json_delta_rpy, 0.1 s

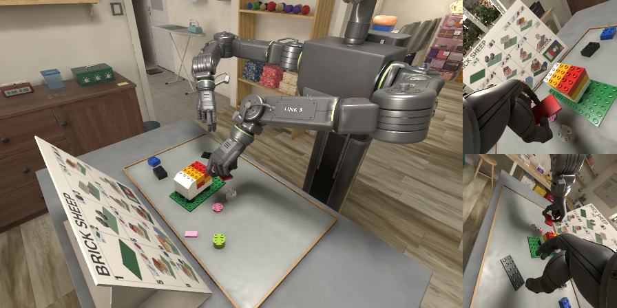R 459 -226 139, 0 -1 -100, 54 84 0, 44, tips 12 11 104, 20 67 105, 5 68 105, -9 34 56, -18 33 50. L 568 -19 106, -1 0 -100, -99 11 1, 17, tips 14 -19 91, 14 -58 92, 6 -38 53, -9 -35 47, -18 -35 43. Base. Camera 864 376 535, -52 -62 -59, -77 63 1

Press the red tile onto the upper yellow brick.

{"right": {"grip": 0.54}, "left": {"position": {"x": 10.0, "y": -13.9, "z": -0.4}, "rotation": {"roll": -0.2, "pitch": -0.1, "yaw": 3.5}, "grip": 0.02}}
